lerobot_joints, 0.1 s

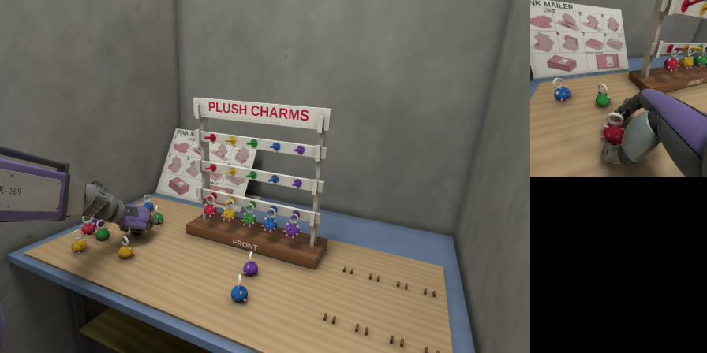R joints -31 66 63 -50 -29 114, 641 294 36, 34 46 -82, 82 -57 2, 51, tips 15 15 122, 24 81 123, 6 80 123, -8 31 78, -18 33 70. Torso joints 695. Base. Camera 16 -500 515, 84 46 -30, 49 -87 4
{"j1.pos": -30.9, "j2.pos": 65.6, "j3.pos": 62.9, "j4.pos": -49.9, "j5.pos": -28.9, "j6.pos": 114.2, "grip.pos": 55, "thumb_x.pos": 15.1, "thumb_y.pos": 14.7, "thumb_z.pos": 122.1, "index_x.pos": 24.0, "index_y.pos": 80.7, "index_z.pos": 123.1, "middle_x.pos": 6.4, "middle_y.pos": 80.4, "middle_z.pos": 122.9, "ring_x.pos": -8.4, "ring_y.pos": 31.5, "ring_z.pos": 78.4, "little_x.pos": -18.3, "little_y.pos": 32.6, "little_z.pos": 70.2, "t1.pos": 694.6, "forward.pos": 0.0, "left.pos": 0.0, "turn_left.pos": 0.0}

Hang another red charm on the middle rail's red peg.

{"j1.pos": -34.2, "j2.pos": 66.2, "j3.pos": 74.5, "j4.pos": -55.5, "j5.pos": -39.1, "j6.pos": 127.0, "grip.pos": 54, "thumb_x.pos": 15.0, "thumb_y.pos": 14.9, "thumb_z.pos": 122.1, "index_x.pos": 23.9, "index_y.pos": 81.1, "index_z.pos": 123.0, "middle_x.pos": 6.4, "middle_y.pos": 80.1, "middle_z.pos": 122.9, "ring_x.pos": -8.4, "ring_y.pos": 31.4, "ring_z.pos": 78.3, "little_x.pos": -18.1, "little_y.pos": 32.8, "little_z.pos": 70.6, "t1.pos": 694.6, "forward.pos": -0.1, "left.pos": -0.2, "turn_left.pos": 0.0}
